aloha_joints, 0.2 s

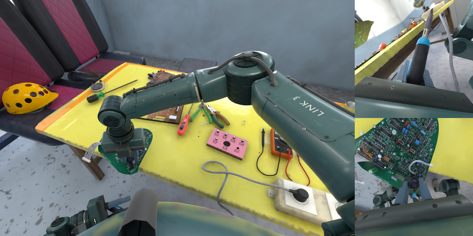R joints 89 -2 -107 82 91 -71 85, 409 89 700, 0 2 -100, -2 -100 -2, 26. L joints -5 32 -28 74 134 -62 -171, 323 127 541, 23 -97 -9, -70 -11 -70, 27. Torso joints 235. Base. Head -10 45. Camera 110 -14 1165, 70 -12 -71, -17 -98 0
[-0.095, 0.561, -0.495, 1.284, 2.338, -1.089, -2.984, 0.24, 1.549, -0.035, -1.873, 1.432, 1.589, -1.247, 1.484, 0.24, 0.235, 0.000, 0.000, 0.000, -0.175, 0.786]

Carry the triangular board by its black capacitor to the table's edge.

[-0.094, 0.559, -0.496, 1.278, 2.341, -1.087, -2.974, 0.00, 1.551, -0.034, -1.873, 1.436, 1.586, -1.245, 1.487, 0.00, 0.235, 0.000, 0.000, 0.000, -0.176, 0.786]
